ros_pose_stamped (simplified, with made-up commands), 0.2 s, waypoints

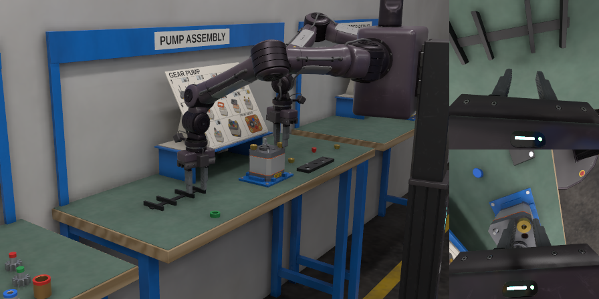R 389 43 979, 0 0 -100, -91 40 0, 30. L 523 406 898, 0 0 -100, -42 -91 0, 43. Base. Camera -281 1793 1444, 44 -86 -26, -89 -46 1
right_pose: {position: {x: 0.3893, y: 0.0430, z: 0.9790}, orientation: {x: -0.546, y: 0.838, z: 0.000, w: 0.000}}
right_gripper: {position: 0.0304}
left_pose: {position: {x: 0.5227, y: 0.4062, z: 0.8985}, orientation: {x: 0.976, y: -0.216, z: 0.001, w: 0.001}}
left_gripper: {position: 0.0430}
base: {forward: 0.0000, left: 0.0000, turn_left: 0.000}

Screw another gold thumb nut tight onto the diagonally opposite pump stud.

right_pose: {position: {x: 0.3896, y: 0.0436, z: 0.9794}, orientation: {x: -0.738, y: 0.675, z: 0.000, w: 0.000}}
left_pose: {position: {x: 0.5228, y: 0.4061, z: 0.8982}, orientation: {x: 0.976, y: -0.216, z: 0.000, w: 0.001}}
base: {forward: 0.0000, left: 0.0001, turn_left: 0.000}
